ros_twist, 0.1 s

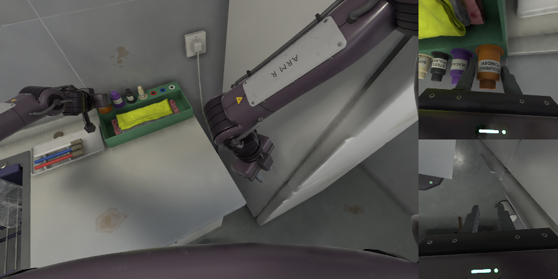R 363 -171 128, -8 -47 -88, 75 -61 26, 32. L 703 391 95, 70 7 -71, -10 100 0, 47. Base. Camera 128 -1 658, 56 -3 -83, -5 -100 0

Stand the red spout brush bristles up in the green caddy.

right_twist: {linear: {x: 0.000, y: 0.000, z: 0.000}, angular: {x: 0.00, y: 0.00, z: 0.00}}
right_gripper: {position: 0.032}
left_twist: {linear: {x: -0.029, y: -0.004, z: 0.032}, angular: {x: 0.00, y: 0.00, z: 0.00}}
left_gripper: {position: 0.054}
cmd_vel: {linear: {x: 0.000, y: 0.000}, angular: {z: 0.00}}
